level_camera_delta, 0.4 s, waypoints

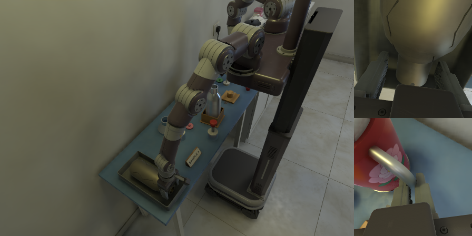R 155 884 1242, -69 71 -12, -17 -1 99, 11. L -103 936 472, -1 100 0, 58 1 82, 70. Base. Camera 982, -6 71 70, 100 8 0

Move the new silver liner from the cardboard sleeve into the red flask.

R500501500501500500489 L500494499500500500500
